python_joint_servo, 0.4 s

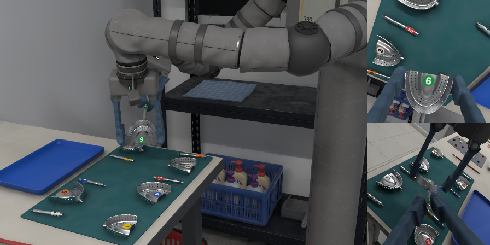R joints 30 29 -25 110 -136 76 100, 586 -56 970, 43 75 -50, 85 -14 51, 6. L joints 76 11 -68 55 -138 116 63, 639 36 927, -12 -20 -97, 87 -50 0, 73. Camera 958 945 1323, -40 -84 -36, -90 44 -3
right.servo_j([0.519, 0.499, -0.444, 1.912, -2.372, 1.330, 1.746])
right.gripper.move(0.006)
left.servo_j([1.326, 0.185, -1.188, 0.968, -2.413, 2.033, 1.108])
left.gripper.move(0.073)

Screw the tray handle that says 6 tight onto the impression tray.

right.servo_j([0.462, 0.374, -0.313, 1.916, -2.504, 1.494, 2.366])
right.gripper.move(0.000)
left.servo_j([1.325, 0.186, -1.188, 0.970, -2.414, 2.032, 1.109])
left.gripper.move(0.064)
